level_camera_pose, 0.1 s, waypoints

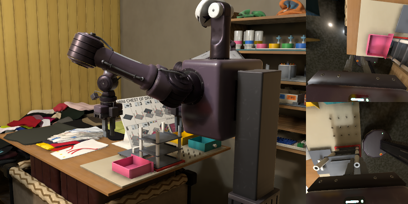R 127 382 1481, 0 100 0, 69 0 -72, 15. L -178 343 1260, 0 100 0, 72 0 70, 22. Base. Camera 554, 0 17 99, 100 0 0
R532596620500600500569500428015 L455586565500600500572500570022 B500500500

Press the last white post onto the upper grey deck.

R532598620500600500569500427000 L455586565500600500572500569022 B501500500
